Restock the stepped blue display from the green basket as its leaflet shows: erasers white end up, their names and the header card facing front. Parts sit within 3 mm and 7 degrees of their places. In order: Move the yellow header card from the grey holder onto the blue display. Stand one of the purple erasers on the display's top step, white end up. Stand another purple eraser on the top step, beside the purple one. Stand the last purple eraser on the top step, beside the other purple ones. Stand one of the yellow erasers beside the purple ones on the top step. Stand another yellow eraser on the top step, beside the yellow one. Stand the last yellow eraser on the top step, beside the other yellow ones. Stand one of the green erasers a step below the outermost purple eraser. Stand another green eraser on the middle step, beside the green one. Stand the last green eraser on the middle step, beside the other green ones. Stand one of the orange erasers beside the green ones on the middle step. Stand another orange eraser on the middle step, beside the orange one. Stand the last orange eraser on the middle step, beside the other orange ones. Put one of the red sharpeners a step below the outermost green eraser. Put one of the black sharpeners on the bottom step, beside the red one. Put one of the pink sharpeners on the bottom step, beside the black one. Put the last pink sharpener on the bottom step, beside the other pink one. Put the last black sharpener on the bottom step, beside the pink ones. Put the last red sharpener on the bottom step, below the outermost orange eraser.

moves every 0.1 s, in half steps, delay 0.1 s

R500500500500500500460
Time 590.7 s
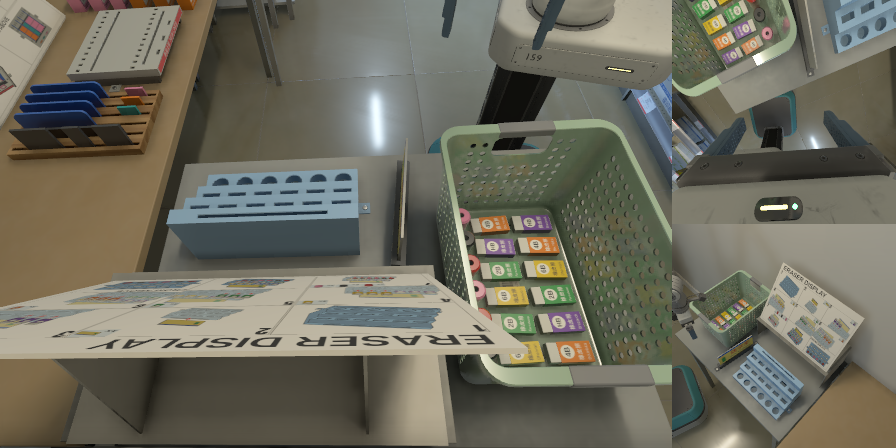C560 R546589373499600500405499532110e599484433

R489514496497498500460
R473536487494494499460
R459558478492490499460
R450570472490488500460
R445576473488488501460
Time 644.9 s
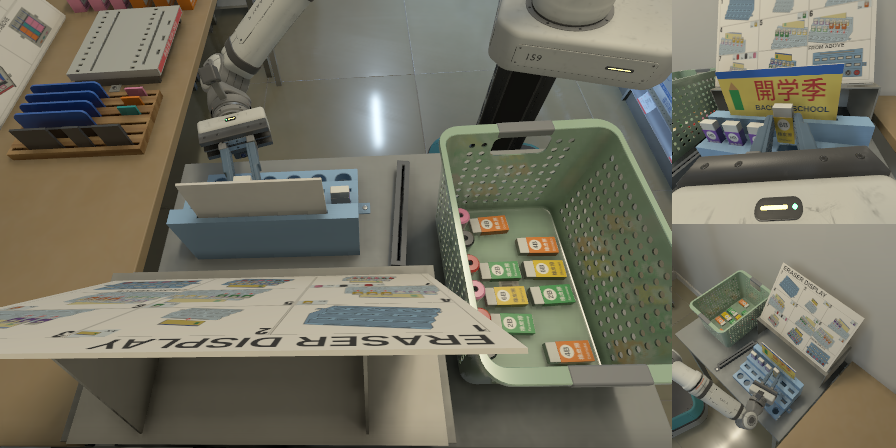C560 R455621336526509404403500474027e513563415

R501512502
R500512500
R500516500
R500522500
R499528498
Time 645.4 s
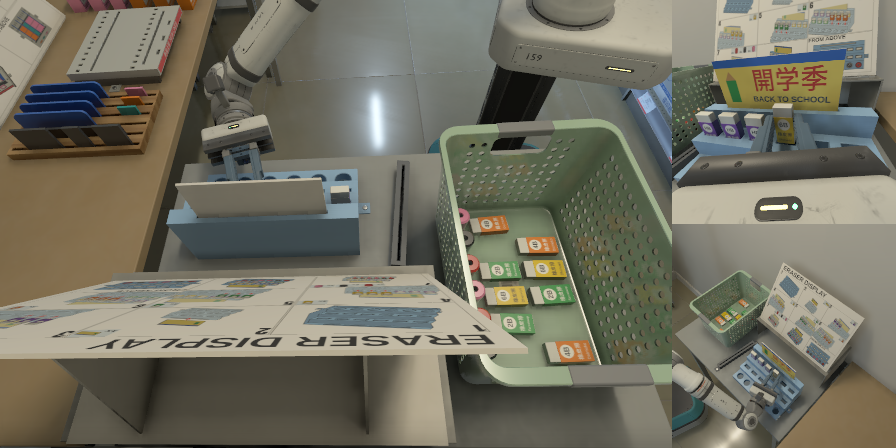C560 R456626337526508404403500474027e512568415

R499516498
R502508499
hold
hold
hold
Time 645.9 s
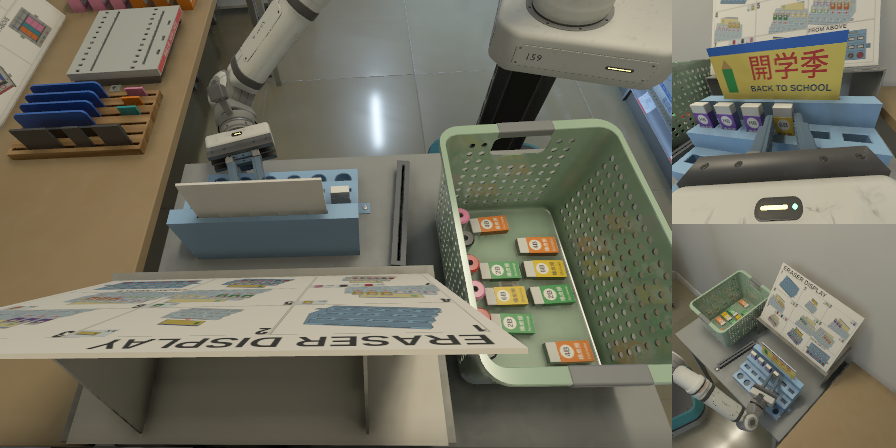C560 R455629337526509404403500474027e512569415

R502500499500500500510
hold
hold
hold
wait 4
R494486522
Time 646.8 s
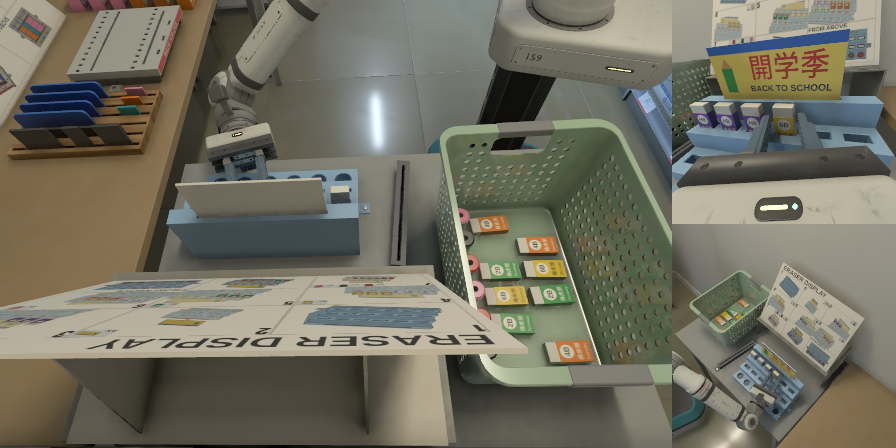C560 R456629336526509404403500474037e512569414

R491470542502502499500
R502456546505508496500
R518452534510516493500
R535458514513524490500
R549466496514528489500
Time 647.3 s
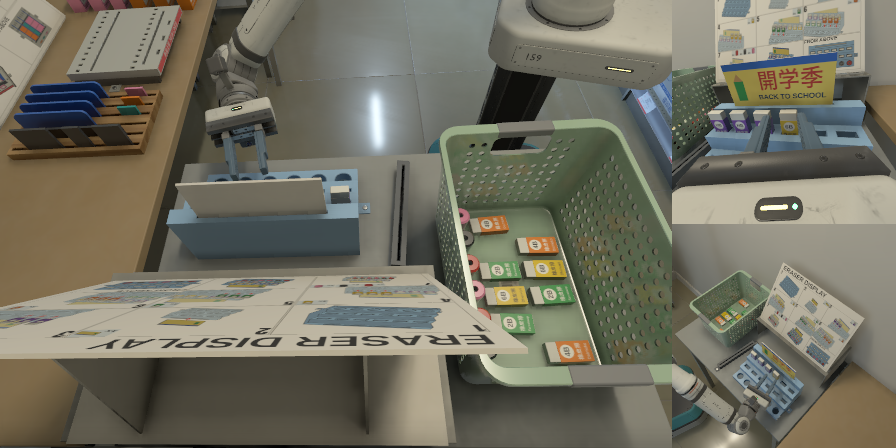C560 R457620345517513402402505483037e516549420

R559474482517530490500
R562476476517532490500
R565478477517532490500
R567480476519530489500
R568482474520530490500
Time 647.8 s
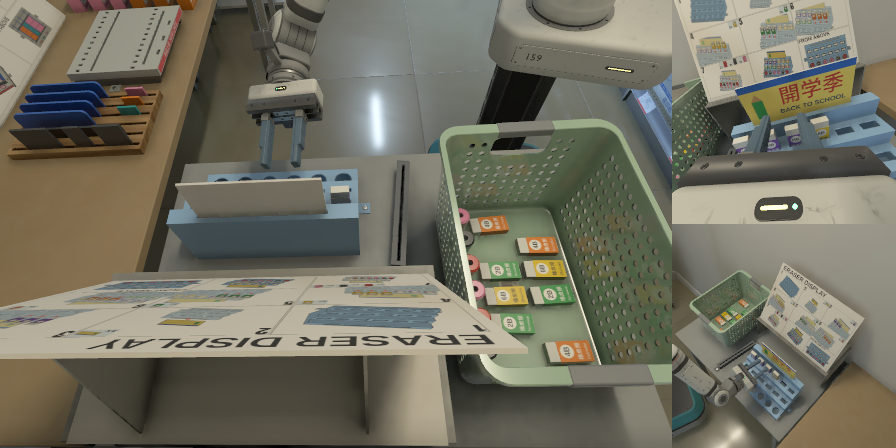C560 R471614341492525404402514512037e530526416

R571482475520532490500
R574480475519530489500
R574478475520530487497
R574478475520530487500
R577478476521528485500
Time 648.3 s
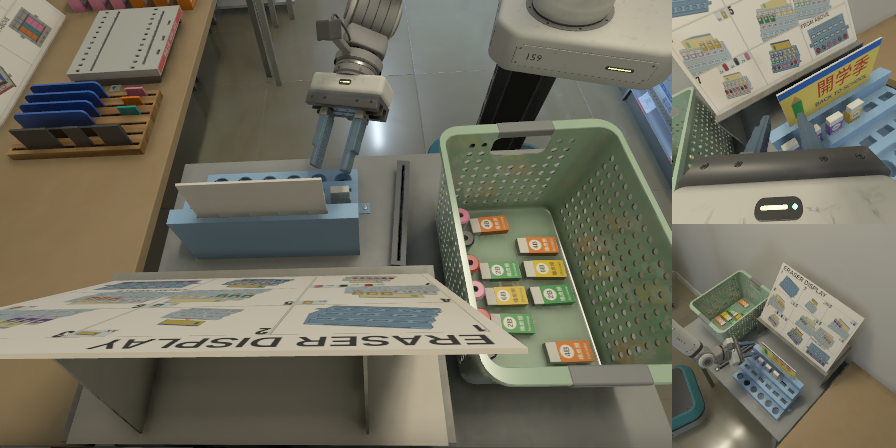C560 R491609334469544416412519543037e553506410

R578478477521526482500
R579476479520524480500
R580476481519522479500
R580478481519522476500
R579482482518522474500
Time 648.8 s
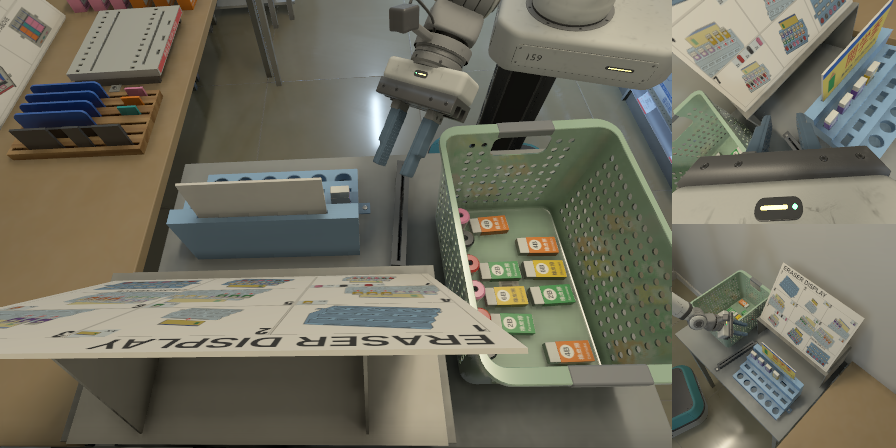C560 R512602328460564435429523566034e577494410

R579486482518522474500
R577498483521522475500
R575510484521520475500
R571526485520520473500
R564540485520520473500
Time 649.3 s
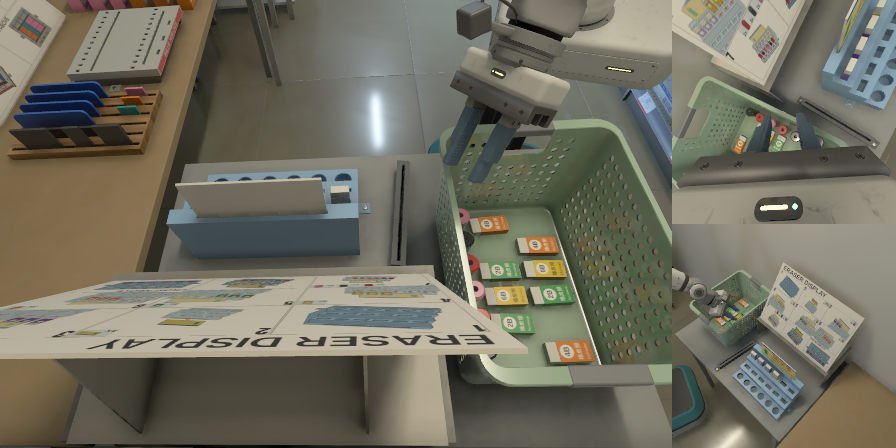C560 R533600323466583456450524584034e588491410

R556552486520518473500
R553560488518518474500
R550566488517518473500
R548568487517518470500
R548570487517516470500
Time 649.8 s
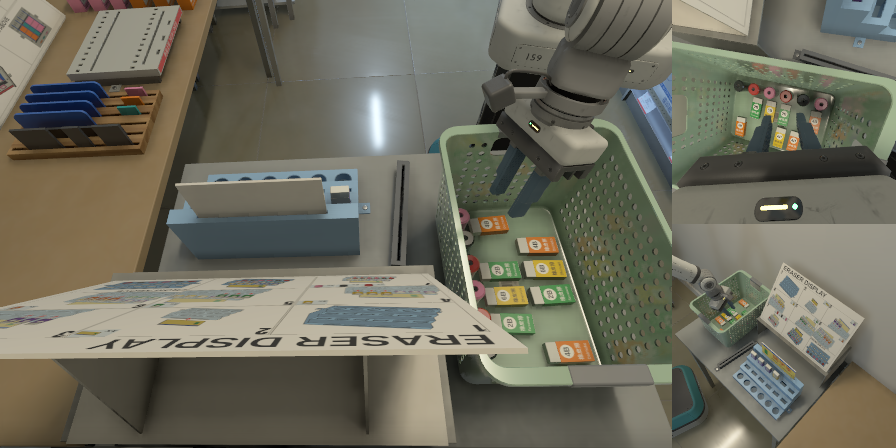C560 R549614319483596477472518594034e587497397

R546570488517516470500
R543570488515514469500
R543568488513514468500
R543566488512514466500
R542564489511514467500
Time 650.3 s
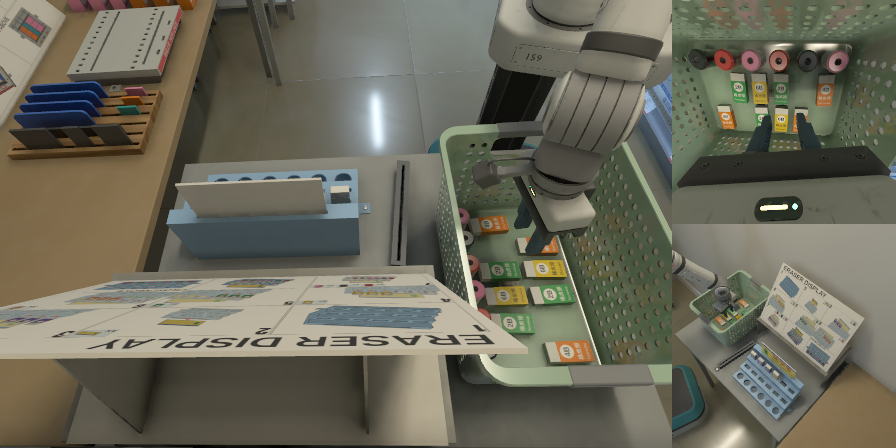C560 R561634316509599493491508599034e581510380

R536556491509510471500
R527544493508508477500
R519528496504506485500
R512516499503504490500
R506506501501502494500
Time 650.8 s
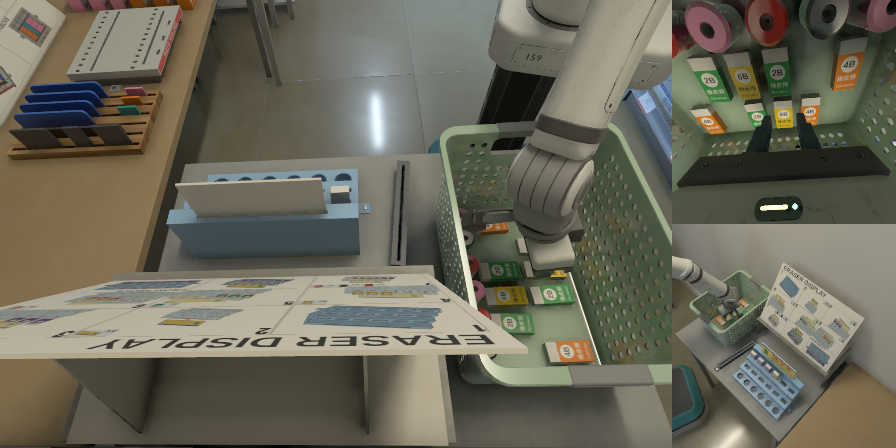C560 R570648313532595499501500600034e576522370

hold
R500500500
R500500500
R500502500
R500510500
R500518500
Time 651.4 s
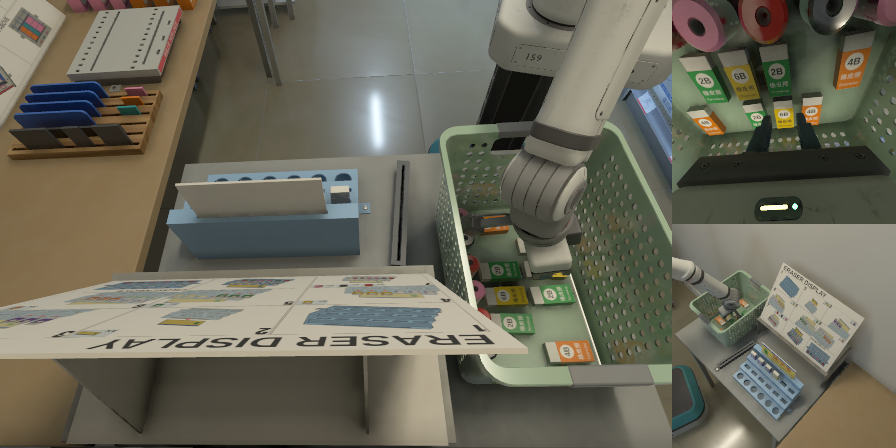C560 R570649313534594500502500600034e575523369

R500520500
R500518500
R500518500
R500518500
R500514500
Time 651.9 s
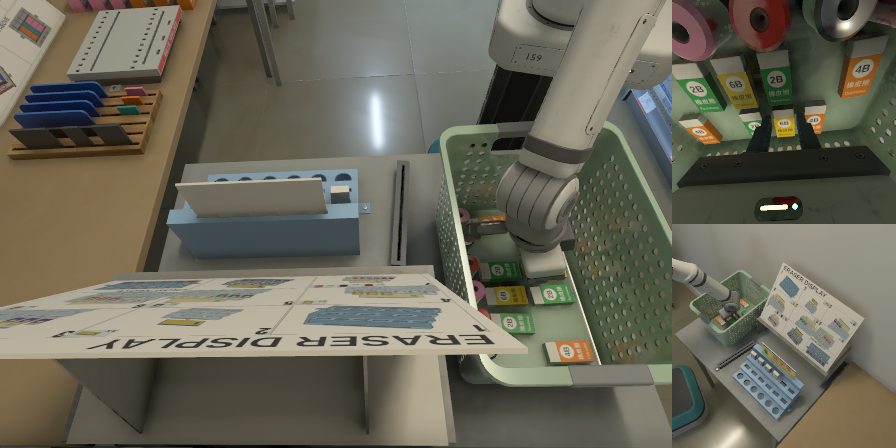C560 R570654313534594500502500600034e574527367

R500508500
hold
hold
R501500502500500500466
hold
